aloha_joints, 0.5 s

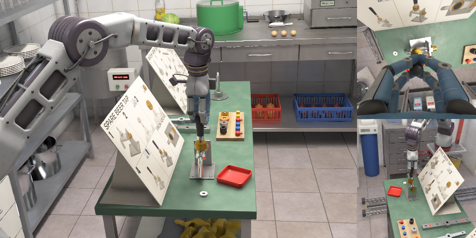R joints 42 46 62 1 73 -33, 782 -464 200, 0 1 -100, 99 -16 0, 0, tips 20 -2 143, 18 7 146, -18 3 144, -18 -6 145. Torso joints 463. Camera -429 -574 754, 90 13 -41, 11 -99 -7
[0.726, 0.804, 1.076, 0.010, 1.271, -0.572, 0.00, 0.020, -0.002, 0.143, 0.018, 0.007, 0.146, -0.018, 0.003, 0.144, -0.018, -0.006, 0.145, 0.463]

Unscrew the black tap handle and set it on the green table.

[0.722, 0.798, 1.082, 0.002, 1.268, -1.705, 0.00, 0.018, 0.020, 0.128, 0.018, -0.033, 0.116, -0.018, -0.033, 0.117, -0.018, 0.033, 0.116, 0.463]
